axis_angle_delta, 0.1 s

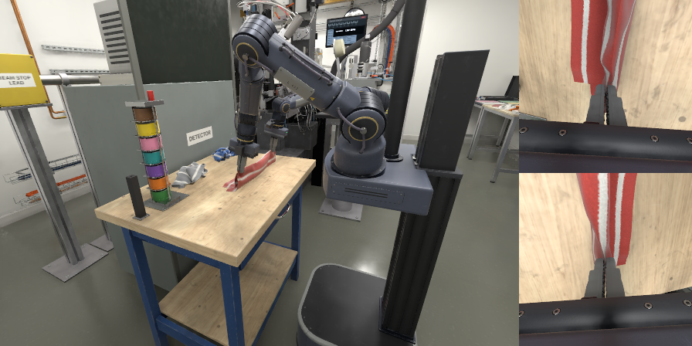R 496 -193 902, 21 0 -98, 98 0 21, 2. L 499 128 903, 22 0 -98, -98 0 -22, 3. Base. Camera 20 907 1247, 42 -83 -37, -90 -44 -3

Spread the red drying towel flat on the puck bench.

right position: -2.0 0.0 -1.4; rotation: 0.01 -1.00 0.00 5.3; gripper: 0.1
left position: -2.0 0.0 -1.4; rotation: -0.08 -1.00 0.00 5.2; gripper: 0.5
